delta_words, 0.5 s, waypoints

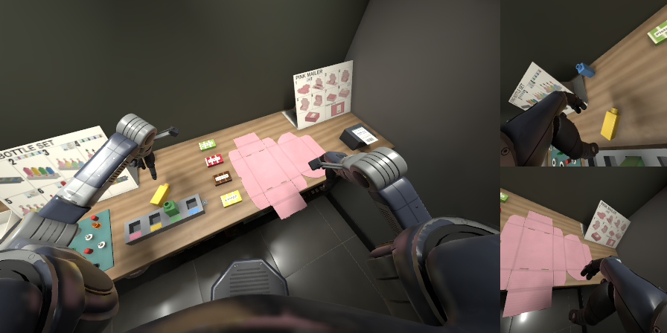R 244 475 293, 0 100 -1, 13 1 99, 68, tips 15 5 125, 24 88 125, 6 89 125, -10 41 66, -21 39 60. L -377 522 346, -7 94 -32, 70 -18 -69, 68, tips 15 -6 124, 24 -88 125, 6 -89 125, -10 -41 66, -21 -39 59. Base. Camera 711, 0 82 57, 100 0 0

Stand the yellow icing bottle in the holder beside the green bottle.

R right 0 close 1t500500500i500500500m500500500r500500500l500500500 L left 16 down 122 away 6 tipnear 11 ccw 28 tipleft 17 open 1t500500500i500500500m500500500r500500500l499500500 B500500500
